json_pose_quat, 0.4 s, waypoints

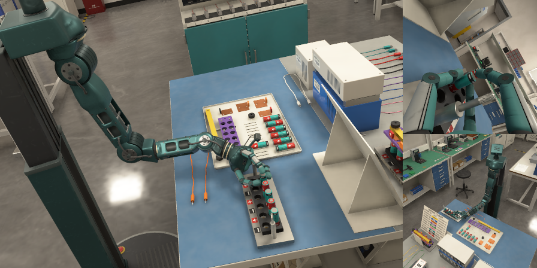R 512 -312 77, 22 -98 0, -85 -19 49, 29, tips 0 -24 152, 19 11 152, -20 11 152. Base. Camera 202 -1139 880, 15 81 -57, 94 -29 -18
{"arm": {"position": [0.512, -0.312, 0.077], "rotation": [0.566, 0.647, -0.287, 0.422], "gripper": 0.029, "thumb": [0.000, -0.024, 0.152], "index": [0.019, 0.011, 0.152], "middle": [-0.020, 0.011, 0.152]}, "base": [0.000, 0.000, 0.000]}

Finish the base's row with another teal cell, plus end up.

{"arm": {"position": [0.511, -0.307, 0.082], "gripper": 0.032, "index": [0.021, 0.012, 0.152], "middle": [-0.020, 0.012, 0.152]}}
